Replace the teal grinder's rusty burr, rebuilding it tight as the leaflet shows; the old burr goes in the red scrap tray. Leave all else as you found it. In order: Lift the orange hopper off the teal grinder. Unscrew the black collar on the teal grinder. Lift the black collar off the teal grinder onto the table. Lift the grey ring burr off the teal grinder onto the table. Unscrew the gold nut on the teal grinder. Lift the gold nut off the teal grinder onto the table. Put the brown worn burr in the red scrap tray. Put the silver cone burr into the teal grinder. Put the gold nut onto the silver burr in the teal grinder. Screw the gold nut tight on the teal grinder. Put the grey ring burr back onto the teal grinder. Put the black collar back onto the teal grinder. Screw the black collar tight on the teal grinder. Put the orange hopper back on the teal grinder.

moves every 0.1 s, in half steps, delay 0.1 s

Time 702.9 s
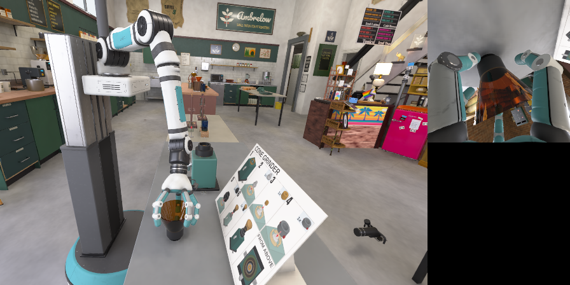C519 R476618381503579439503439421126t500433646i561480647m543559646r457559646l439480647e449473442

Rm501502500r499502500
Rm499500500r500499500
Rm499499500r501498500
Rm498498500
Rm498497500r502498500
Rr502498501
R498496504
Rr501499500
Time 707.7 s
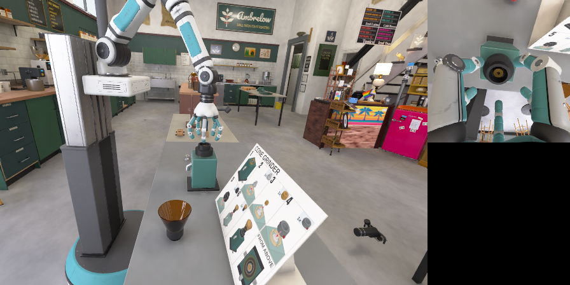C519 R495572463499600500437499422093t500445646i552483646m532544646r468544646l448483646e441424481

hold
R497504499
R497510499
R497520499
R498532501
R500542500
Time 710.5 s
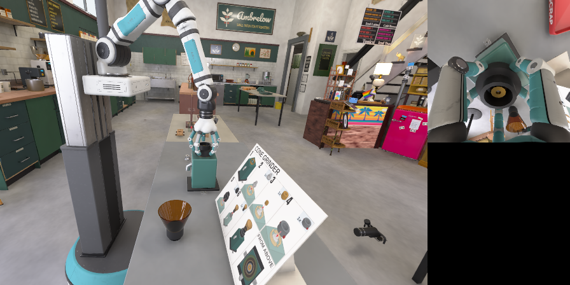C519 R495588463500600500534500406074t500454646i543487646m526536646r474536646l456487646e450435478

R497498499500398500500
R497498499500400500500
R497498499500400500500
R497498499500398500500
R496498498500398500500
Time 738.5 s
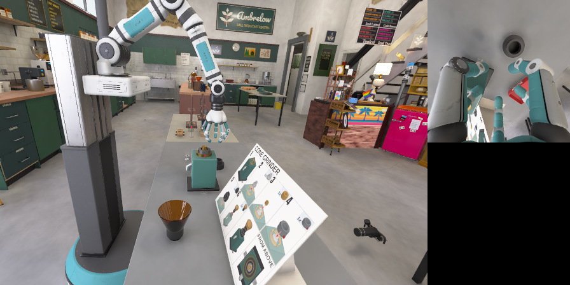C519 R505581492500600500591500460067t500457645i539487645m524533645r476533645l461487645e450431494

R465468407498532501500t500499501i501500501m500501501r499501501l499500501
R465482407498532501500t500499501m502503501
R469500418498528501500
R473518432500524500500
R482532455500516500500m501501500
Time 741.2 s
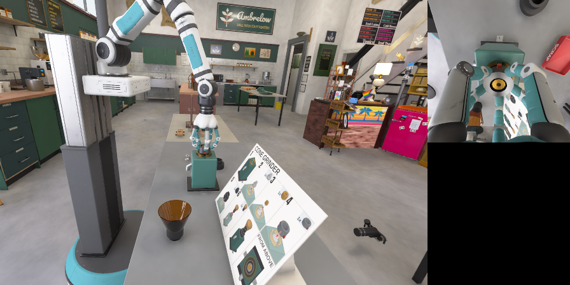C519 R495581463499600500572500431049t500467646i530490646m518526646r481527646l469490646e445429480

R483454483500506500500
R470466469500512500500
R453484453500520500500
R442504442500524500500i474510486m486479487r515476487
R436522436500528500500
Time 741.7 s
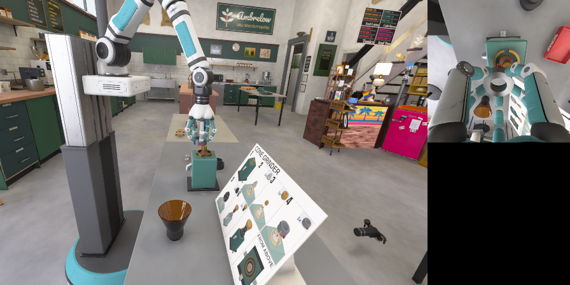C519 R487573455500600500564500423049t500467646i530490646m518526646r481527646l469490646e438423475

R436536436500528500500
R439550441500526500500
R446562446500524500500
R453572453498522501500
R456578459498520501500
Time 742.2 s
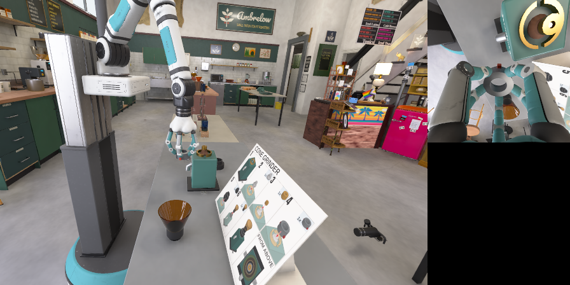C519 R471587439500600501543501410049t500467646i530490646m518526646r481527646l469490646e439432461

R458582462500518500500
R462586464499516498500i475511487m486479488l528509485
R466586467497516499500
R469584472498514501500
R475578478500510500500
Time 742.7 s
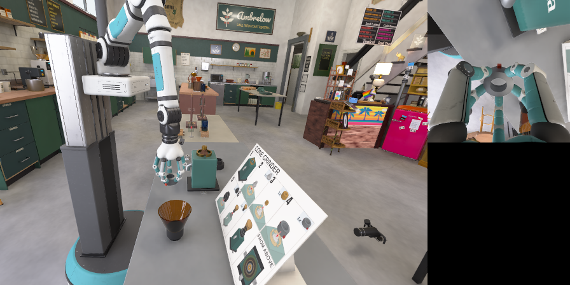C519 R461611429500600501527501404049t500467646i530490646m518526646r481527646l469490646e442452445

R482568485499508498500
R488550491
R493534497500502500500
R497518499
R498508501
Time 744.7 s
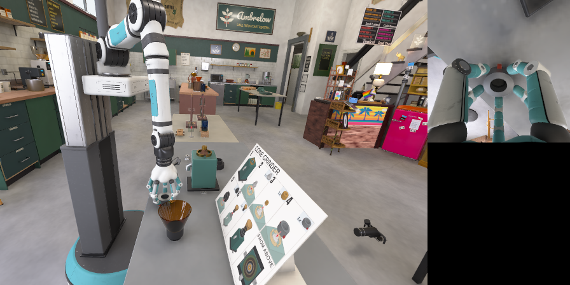C519 R458627426500600500521500402067t500457646i539487646m524534646r476534646l460487646e444465440

R499498503
Rl501500500
Ri499500500
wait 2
R497492502
R497484502
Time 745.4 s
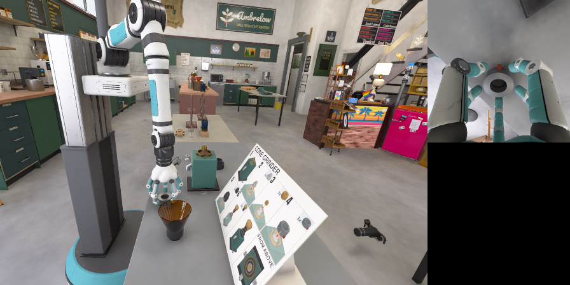C519 R458627426500600500521500402070t500457647i541486647m525535647r475535647l459487647e444464440

R498470501
R501456502t500502500i497501500m499498500r501498500l502501500
R506438510500504500500t500506500i494502500m497495500r503495500l505502500
R514424515500506500500t500509500i491503500m495492500r505492500l508503500
R521412523500510500500t500511500i490504500m494491500r507491500l510503500
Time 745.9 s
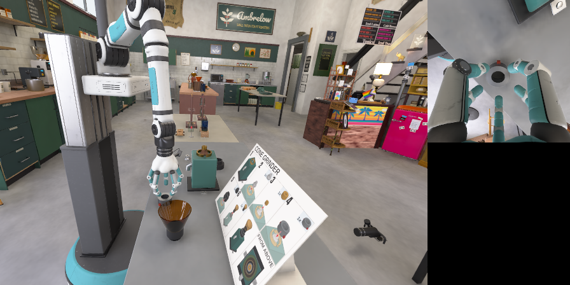C519 R460613427500600500519500402060t500462647i536488647m522531647r477531647l463488647e442452445

R527406530500512500500t500511500i489504500m493490500r507490500l511504500
R532406537501514502500t500506500i494502500m496495500r504495500l505502500
R536408541501516502500t500505500i495502500m497496500r503496500l505502500
R542416547500520500500t500503499i496501498m497497498r503497498l503501499
R548424553500524500500t500507497i490503496m494492496r506492496l509503496
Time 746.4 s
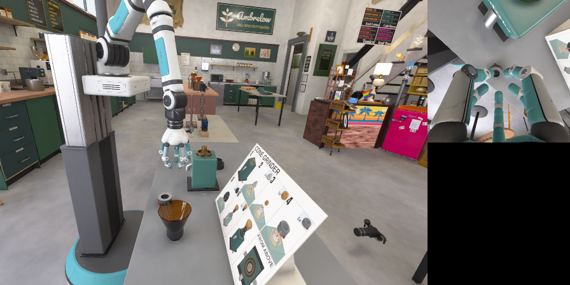C519 R469589438500600500504500400038t500473647i526492647m516522647r484522647l473492647e438432461

R557436559502526499500t500501500i499500500m499499500r500499500l502500500
R562446565502528499500m501501501r499501501
R566460570502530499500l498499502
R566472570500532500500
R558490561500530500500
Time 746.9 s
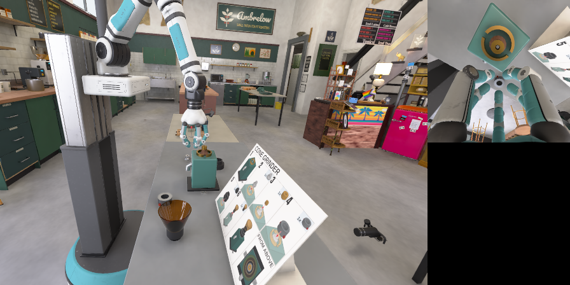C519 R487576455500600500477500403035t500475647i524492647m515521646r485521646l475492647e440425476

R546506549502524499500
R528520532502516499500
R516528516502508499500
R506530506
R500528500t500502500i498501500m499499500r501499500l502501500
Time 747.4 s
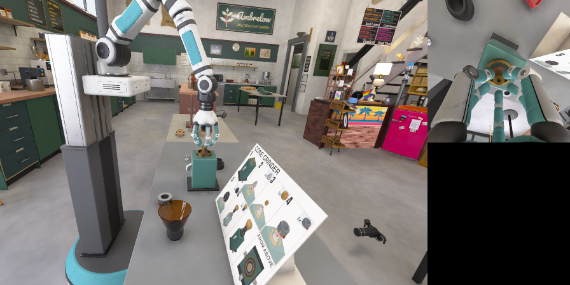C519 R495581463500600500464500407035t500474647i524492647m515521646r485521646l475492647e447430480

R497520499t500505500i495502500m497496500r503496500l505502500
R497512499t500505500
R497504499t500505500i494502500m497496500r503496500l505502500
Rt500505500i494502500m497496500r503496500l505502500
Rt500505500i494502500m497496500r503496500l505502500
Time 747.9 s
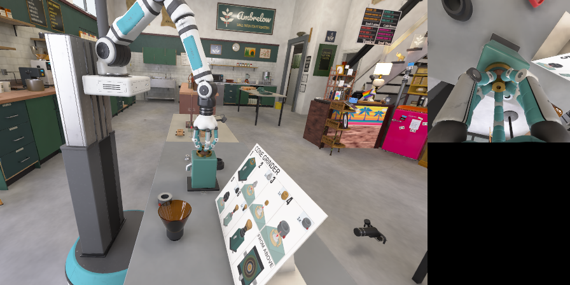C519 R495585463500600500464500407023t500481647i518494647m512516647r488516647l481494647e448433479

Rt500505500i494502500m497496500r503496500l506502500
Rt500503498i495502497m498497498r503496498l505501497
Rt500507495i488504492m493491493r507491493l512504493
Rt500512493i482505488m489486489r511485489l518506489
Rt500512493i481506488m489485489r511485489l518506489
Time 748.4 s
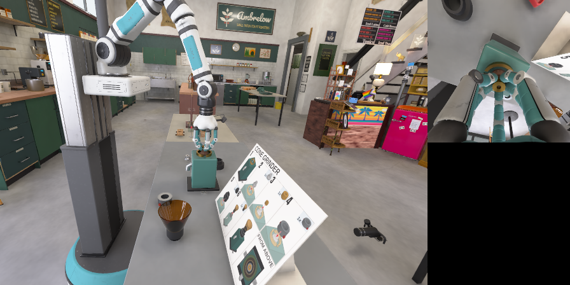C519 R495585463500600500464500407019t500483646i516495647m511514646r490514646l483494647e448433479

hold
Rl517507489
Ri481505489
R499496498
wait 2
R499496498500478500500
R499496498500452500500
R499496498500426500500
R499496498500406500500i481504489m489487491l516508490
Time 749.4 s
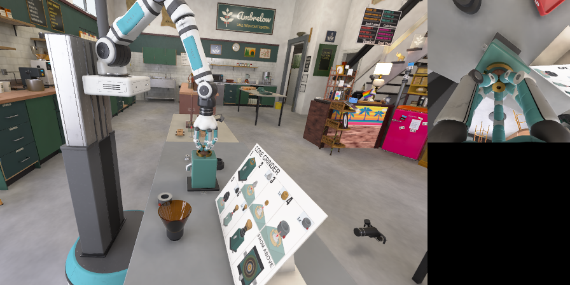C519 R495585463499600500496500400018t500484646i516495647m511514646r490514646l484494646e448433479

R499496498500398500500
R499496498499396498500
R499496498499396498500
R499496498500396500500
R499496498500396500500
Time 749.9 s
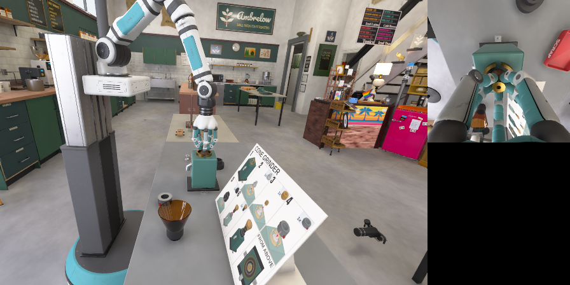C519 R495585463500600500580500440018t500484646i516495647m511514646r490514646l483494646e448433479

R501496497500396500500
R501496497500396500500m489487490l516509489
R501496497500396500500
R502496499500396500500
R500496500500396500500
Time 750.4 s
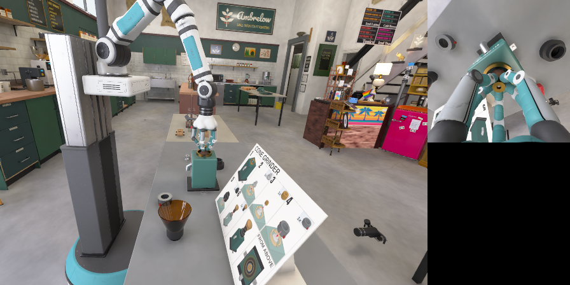C519 R495585463499600500595501533018t500484646i516495647m511514646r490514646l483495646e448433479

R500496500499394498500
R500496500499394498500
R500496500500396500500
R500496500500396500500
R500496500500396500500
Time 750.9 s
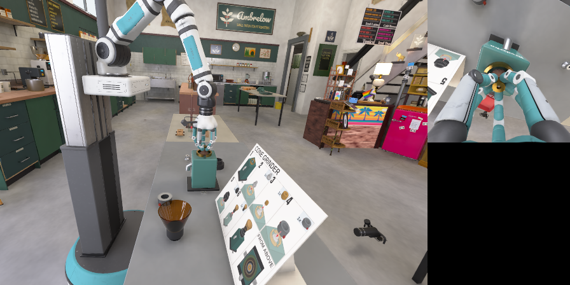C519 R495585463500600500525500597018t500484646i516495647m511514646r490514646l483495646e448432479

R500496500500398500500
R500496500500398500500t500508496i486503492m491491494r508490493l512506493
R500496500500396500500t500502499i496501498m497497498r502497498l504502498
R498496501502400499500t500499500i501500500m500501500r499500500l499500500
R498496501502416499500
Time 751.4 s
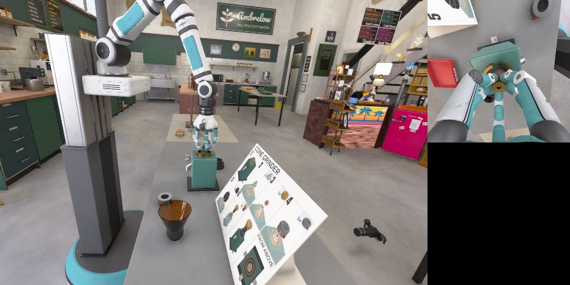C519 R495585463500600500435500576021t500483646i517495647m512515647r489515647l482494647e448432479

R498496501499438498500t500499500m500500499r500501500l499500500
R498498501499468498500i500499499m501500499r500501499
R497498499500490500500t500497499i502498499m502502499r499503499l497499499
Rt500492500i507496499m505506500r496506500l494498500
Rm504505500
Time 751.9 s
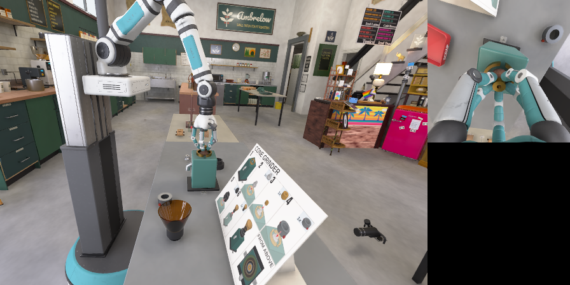C519 R495584463500600500416500554027t500479646i520493647m513518646r487518646l480493646e448432479

Ri505498500m502503501r498503501
Rr499501500
R498500501
hold
Ri499500500
hold
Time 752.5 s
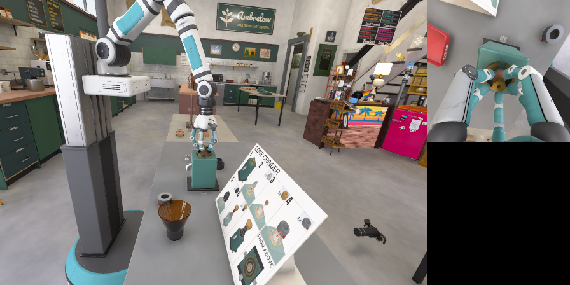C519 R495584463500600500416500554036t500474646i525491647m516521647r485521646l476492647e448432479

hold
R497498499500522500500
R497498499500550500500
R497498499500576500500
R497500499500594500500
R498500501500602500500
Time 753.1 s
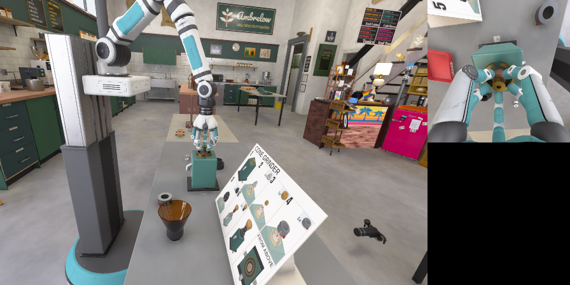C519 R495585463500600500455500589036t500474646i524492646m516521647r485521646l476492647e448432479

R498498501500604500500
R497498499500604500500
R497498499500604500500
R499498498500604500500
R500498500500604500500
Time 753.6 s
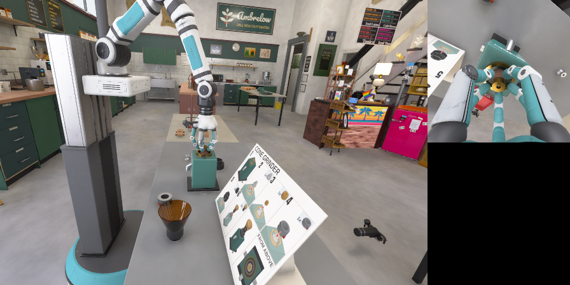C519 R495584463500600500549500587036t500474646i524492646m516521647r485521646l476492647e448432479

R498498501500604500500
R497498499500604500500
R497498499500604500500
R499498498499604498500
R499500498499604498500
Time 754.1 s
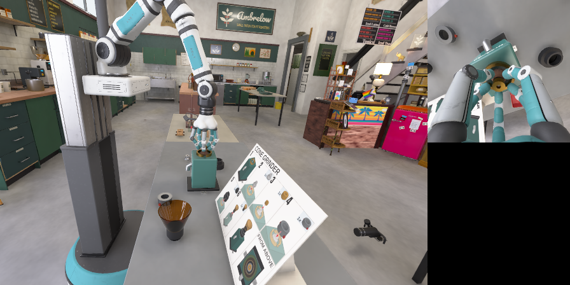C519 R495584463500600500600500507036t500474646i524492646m516521647r485521646l476492647e448432479

R498500501500604500500
R498498501502604499500
R497498499502604499500
R497498499500604500500
R497498499500604500500
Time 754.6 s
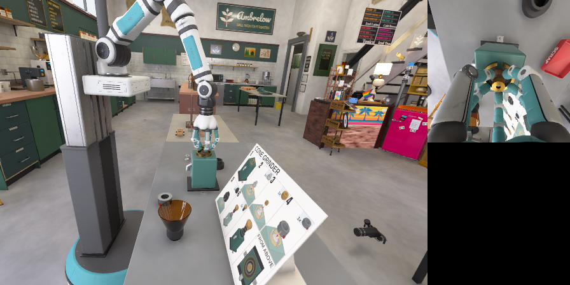C519 R495585463500600500561500421036t500474646i524492646m516521647r485521646l476492647e448432479

R497498499500604500500
R497498499500604500500
R500498500500604500500
R500498500500604500500
R497498499500604500500
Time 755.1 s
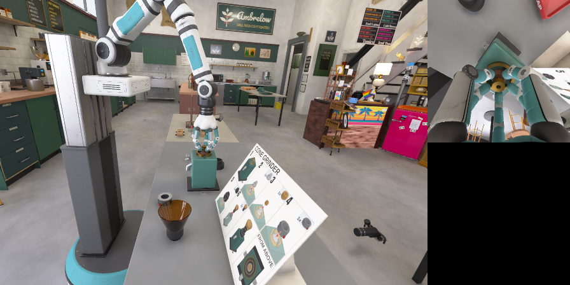C519 R495584463499600500468500405036t500474646i524492646m516521647r485521646l476492647e448432479

R497498499499604498500
R497498499499604498500t500501500i499501500m499499500l501500500
R498500501500604500500t500504500i496502500m497497500r502497500l505501500
R497500499500604500500t500505500m497496500l505502500
R497498499500590500500t500505500i495502500m497496500r503496500l505502500
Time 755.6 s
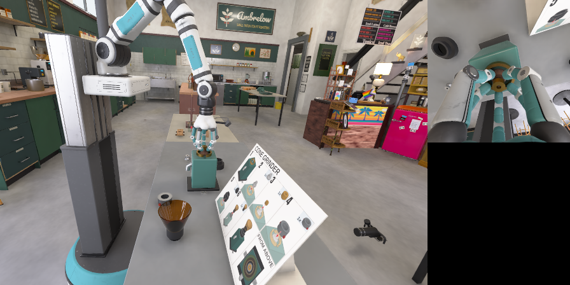C519 R495585463500600500403500474031t500477647i522493647m514519647r486519646l479493647e448432479

R497498499500568500500t500505500i495502500m497496500r503496500l505502500
R498498501500526500500t500505500i495501500m497496500r503496500l505502500
R498498501500478500500t500505500i495502500m497496500r503496500l501500500
R499498498500436500500t500500499i499500500m499499500r503496500
R497498499500410500500t500501500i497500499m498498499r501499500l503501499
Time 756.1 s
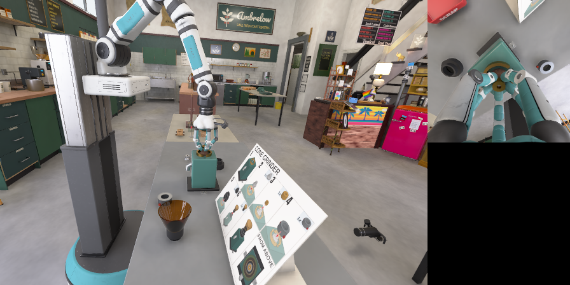C519 R495584463500600500402500480021t500482647i518495648m511515648r489515647l481494648e448432479

R498500501500398500500t500506497i491502495m494492495r505494496l511504495
R500500500502396499500t500512494i484504491m491487491r509489491l517506490
R499498498502396499500t500514492i480505488m488483488r512485488l520507487
R497498499500396500500t500513493i481504489r511486489l520507488
R497496499499396498500i481503489l519506489
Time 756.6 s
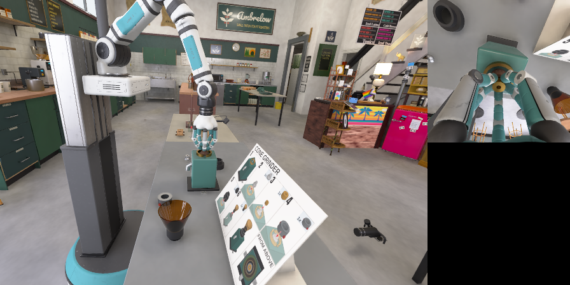C519 R495585463500600500461500408018t500483646i517496646m510514647r489513646l483495647e448433479

R499496498500396500500m489485489r511487490
R499496498500394500500
R500496500500394500500
R500496500500396500500
R498496501500396500500
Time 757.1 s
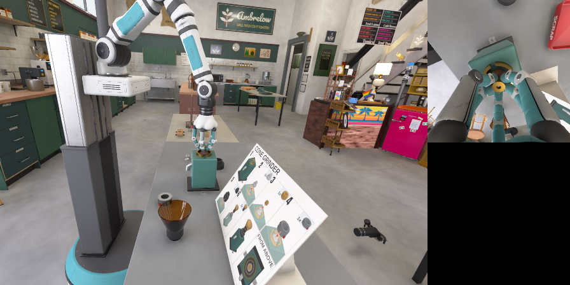C519 R495585463499600500556501417018t500483646i517496646m510514646r489513646l483495647e448432479

R497496499500396500500
R499496498500396500500
R500496500500396500500
R498496501500396500500i481502489m489485490r512487490
R497496499499396498500
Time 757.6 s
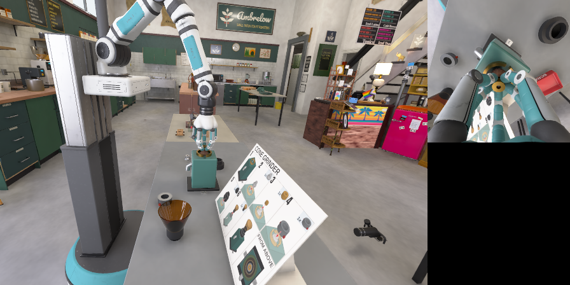C519 R495585463499600500600501500018t500483646i517496646m510514646r489513646l483495647e448432479

R499496498500396500500
R500496500500394500500
R498496501500394500500
R497496499500396500500
R497496499500396500500
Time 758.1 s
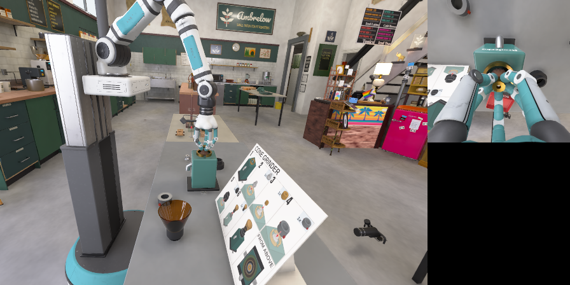C519 R495584463499600500555501584018t500483646i517495646m510513647r490514646l483495647e448432479

R497496499500396500500i481502489m488486489l520505489
R497496499500396500500
R498496501500396500500
R497496499502396499500t500507497i490501496m494493496r506493496l510503495
R499496498502396499500t500501500i499500500m500500501r500500501l500501500
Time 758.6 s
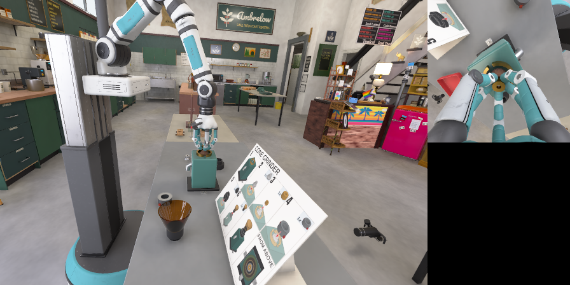C519 R495584463500600500461500592018t500483646i517495647m510514647r490514646l483494647e448432479

R500498500500404500500t500499500i501500500m501500500r500501500l499500500
R498498501500424500500m500500499r500500499
R497498499500450500500t500499499i500499499m500500499r500500499l499500499
R497498499500478500500t500499499i500499499m500500499r500501499
R497498499500494500500t500495499i504497499m503504499r498504499l495498499
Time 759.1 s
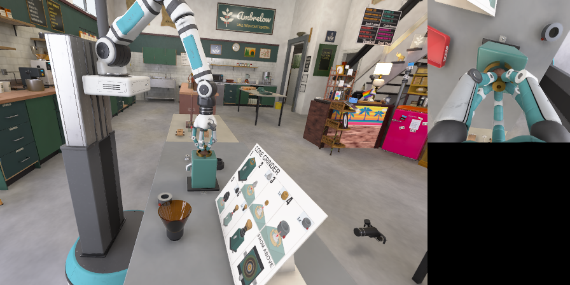C519 R495584463500600500416500554022t500481646i519495647m511516647r488515646l481494647e448432479

Rt500493500i507496499m505507499r496507499l493498499
Ri506497500m504506500r496506500l494498500
Ri503499501m502503501r498503501
R498500501499518498500
R498500501499540498500
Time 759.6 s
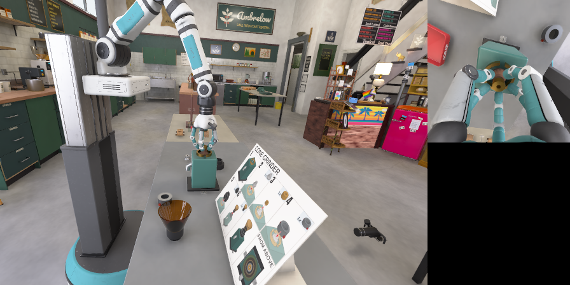C519 R495584463500600500419500558036t500474646i525492647m516521647r485521646l475492646e448432479

R497498499500566500500
R499498498500588500500
R499498498500600500500
R498498501502604499500
R498498501502604499500
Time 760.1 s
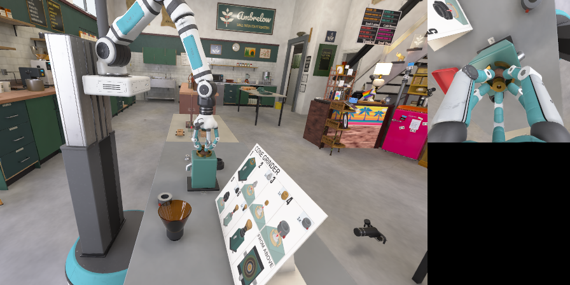C519 R495584463500600500486500599036t500474646i525492647m515521647r485521646l475492646e448432479

R497500499500604500500
R497500499500604500500
R498498501500604500500
R497498499500604500500
R499498498500604500500
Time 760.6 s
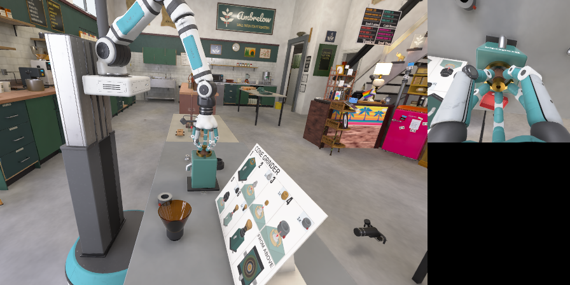C519 R495584463500600500575500567036t500474646i525492647m515521647r485521646l475492646e448432479

R499498498500606500500
R498498501500606500500
R498498501500604500500
R497498499500604500500
R497498499502604499500
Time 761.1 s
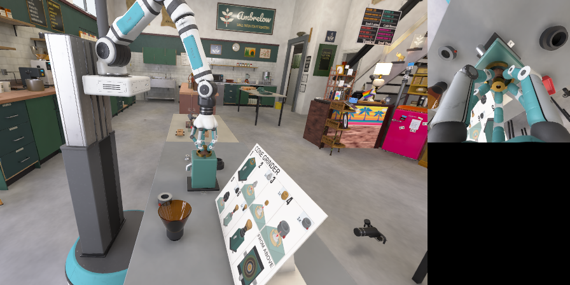C519 R495584463499600500597501474036t500474646i525492647m515521647r485521646l475492646e448432479

R497500499502604499500
R499498498500604500500
R499498498500604500500
R498498501500604500500
R498498501500604500500
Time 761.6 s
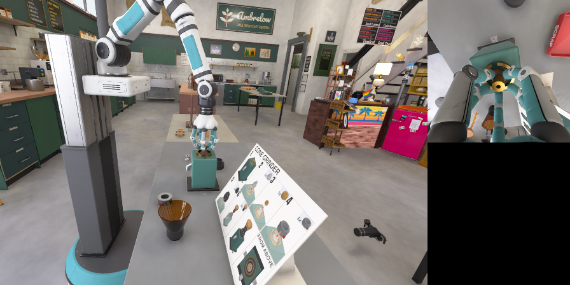C519 R495584463499600500532501405036t500474646i525492647m515521647r485521646l475492646e448432479

R497498499500604500500
R499498498499604498500
R497498499500604500500
R498498501500604500500
R497500499500604500500
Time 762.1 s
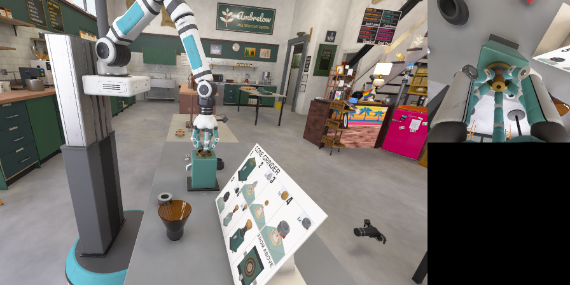C519 R495584463500600500439500421036t500474646i525492647m515521647r485521646l475492646e448432479

R497500499500604500500t500503500i496501499m497496499r502497500l503501500
R497498499500604500500t500504500i494502499m496495499r503496500l505501500
R498498501500594500500t500504500i495501500
R498498501500576500500t500504500i496501500m497496500r503496500l505501500
R497498499500540500500t500504500i496501500m498496500r503496500l505502500
